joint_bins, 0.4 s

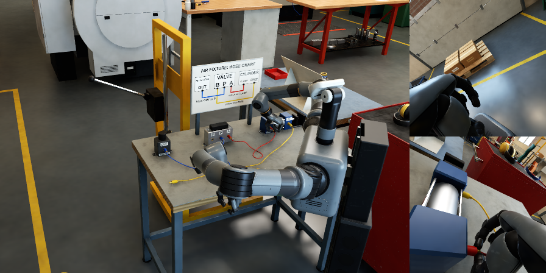R joints 64 109 -92 81 -89 95 -33, 324 -631 30, 4 -4 -100, -95 -31 -2, 0, tips 16 36 107, 25 54 108, 6 44 64, -14 43 57. L joints 99 73 -101 116 -63 102 27, 352 200 99, 3 1 -100, 87 -49 2, 13, tips 17 -26 108, 26 -67 109, 6 -43 75, -13 -40 67. Torso joints 597. Base. Camera 55 1385 1070, 28 -83 -48, -94 -33 3

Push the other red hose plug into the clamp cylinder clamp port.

128 123 129 118 127 130 123 0 128 128 128 128 128 128 128 128 128 128 128 128 128 127 128 127 128 128 128 34 128 128 128 128 128 128 128 128 128 128 128 128 128 128 128 128
